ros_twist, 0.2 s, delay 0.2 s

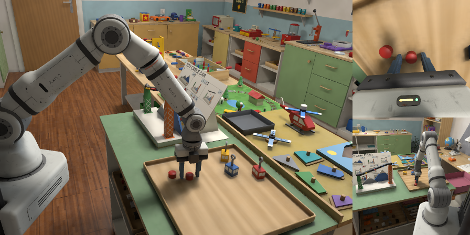R 266 -526 24, 0 0 -100, 39 -92 0, 48. Base. Camera -596 -618 668, 89 15 -43, 19 -98 4

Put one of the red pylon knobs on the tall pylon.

twist: {linear: {x: 0.000, y: -0.001, z: -0.002}, angular: {x: 0.00, y: 0.00, z: 0.00}}
gripper: {position: 0.008}
cmd_vel: {linear: {x: 0.000, y: 0.000}, angular: {z: 0.00}}
